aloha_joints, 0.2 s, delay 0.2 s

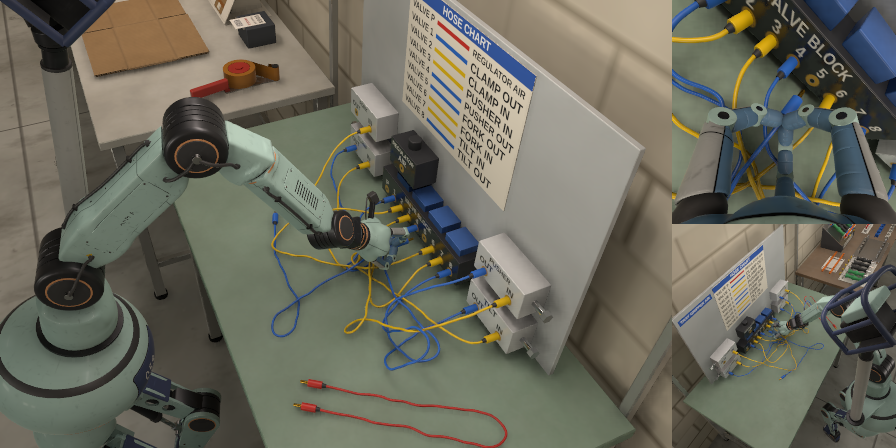R joints -11 30 107 118 22 -50, 595 210 47, 59 47 -66, 62 -78 0, 2, tips 0 -10 133, 6 3 129, -8 7 133. Torso joints 221. Base. Camera 447 -811 1105, 1 72 -70, 100 -2 0
[-0.193, 0.520, 1.859, 2.063, 0.379, -0.881, 0.01, 0.000, -0.010, 0.133, 0.006, 0.003, 0.129, -0.008, 0.007, 0.133, 0.221, 0.000, 0.000, 0.000]

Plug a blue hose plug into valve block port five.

[-0.197, 0.560, 1.809, 2.060, 0.372, -0.877, 0.00, 0.000, -0.004, 0.129, 0.003, 0.002, 0.128, 0.000, 0.000, 0.127, 0.221, 0.000, 0.000, 0.000]
